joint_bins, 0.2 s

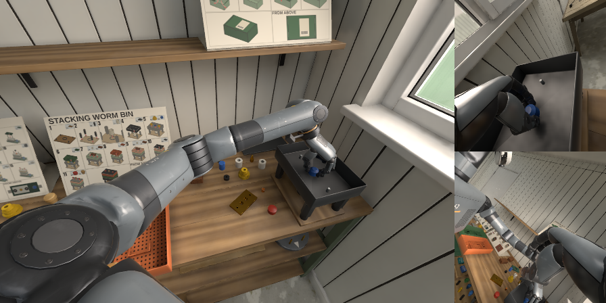R joints 9 60 41 132 137 -81 -21, 358 -204 441, 11 57 -82, 14 80 58, 24, tips 16 26 124, 25 67 124, 6 67 125, -13 40 66. L joints 64 27 -46 67 88 -74 -48, 648 -4 136, 1 0 -100, -1 100 0, 21, tips 17 -26 123, 25 -62 124, 6 -63 124, -14 -43 57. Torso joints 703. Base. Head 30 42. Camera 120 42 615, 65 37 -67, 50 -87 0

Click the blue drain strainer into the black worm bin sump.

128 128 128 128 128 128 128 64 128 128 128 128 128 128 128 128 128 128 128 128 127 127 127 126 127 129 126 15 128 128 128 128 128 128 128 128 128 128 128 128 128 128 128 128 128 128
